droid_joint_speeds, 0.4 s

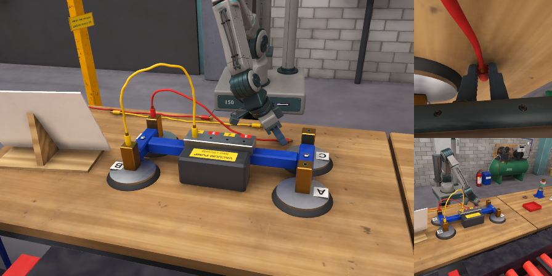R joints 19 38 29 115 21 39 60, 480 141 15, -16 50 -85, -95 -30 0, 15. Torso joints 509. Base. Camera 1528 135 606, -85 -19 -49, -19 98 -4

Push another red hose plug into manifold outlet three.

[-0.47, -0.38, -0.40, -0.18, -0.36, 0.39, 0.70, 1.00, 0.001, 0.000, 0.000, 0.000]
